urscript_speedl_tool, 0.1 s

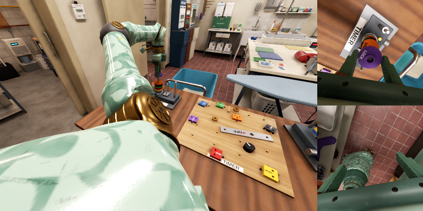R 389 301 -323, 0 100 0, 12 0 -99, 110. L -3 295 689, 1 100 0, 20 0 98, 51. Base. Head 83 38. Camera 476, 0 62 78, 100 0 0

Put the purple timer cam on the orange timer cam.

speedl(in_tool([0.000, 0.000, 0.000, 0.00, 0.00, 0.00]), a=5) # right
rq_move(0) # right
speedl(in_tool([0.001, 0.001, 0.113, 0.00, 0.00, 0.00]), a=5) # left
rq_move(147) # left
set_base([0.000, 0.000, 0.00])
set_head([0.00, 0.00])
